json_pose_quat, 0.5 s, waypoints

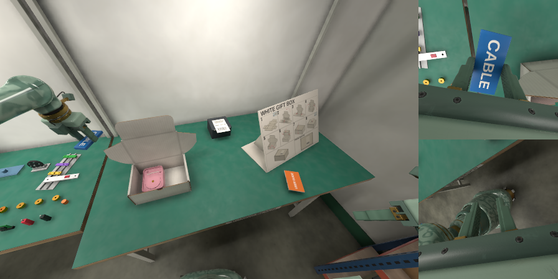R 240 -427 181, 26 42 -87, 1 -90 -43, 28. L 582 438 207, 16 -3 -99, -14 -99 0, 45. Base. Camera 151 -6 587, 71 -6 -70, -8 -100 0
{"right": {"position": [0.240, -0.427, 0.181], "rotation": [0.218, -0.967, 0.024, -0.128], "gripper": 0.028}, "left": {"position": [0.582, 0.438, 0.207], "rotation": [0.007, 0.994, -0.071, 0.081], "gripper": 0.045}, "base": [0.000, 0.000, 0.000]}

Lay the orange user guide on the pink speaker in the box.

{"left": {"rotation": [0.007, 0.994, -0.071, 0.080], "gripper": 0.044}, "base": [-0.041, 0.029, 0.160]}
